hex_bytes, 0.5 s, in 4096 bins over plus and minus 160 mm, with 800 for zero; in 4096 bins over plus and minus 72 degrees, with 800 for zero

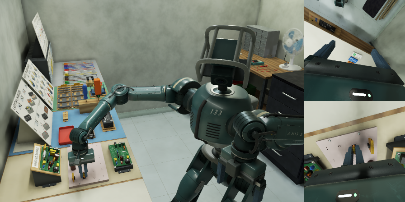R -312 845 991, 0 100 0, -96 0 -29, 9. L 238 549 575, 0 100 0, 56 0 -83, 110. Base. Camera 865, 0 43 90, 100 0 0

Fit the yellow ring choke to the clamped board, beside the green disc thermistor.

721627603800800800FFD800800800800800800000800800800
